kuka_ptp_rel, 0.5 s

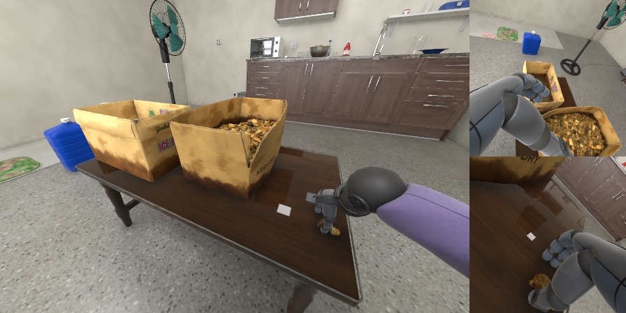R joints 58 9 -57 77 5 -64 51, 653 -42 16, -3 0 -100, 99 10 -3, 49, tips 17 7 105, 26 72 107, 7 72 107. L joints 24 127 54 121 -77 99 -14, 509 320 652, 79 -23 -57, 1 -93 37, 83, tips 17 11 104, 26 -92 107, 7 -92 107. Torso joints 41. Camera 296 41 357, 78 39 -48, 44 -90 0

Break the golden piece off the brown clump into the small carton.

R: PTP_REL {A1 -0.16, A2 0.14, A3 0.00, A4 0.32, A5 -0.07, A6 -0.11, A7 0.05}
R: GRIP(33.4)
R: SET_thumb({thumb_x 0.0, thumb_y 8.4, thumb_z 0.3})
R: SET_index({index_x 0.0, index_y -8.4, index_z 0.7})
R: SET_middle({middle_x 0.0, middle_y -8.4, middle_z 0.6})
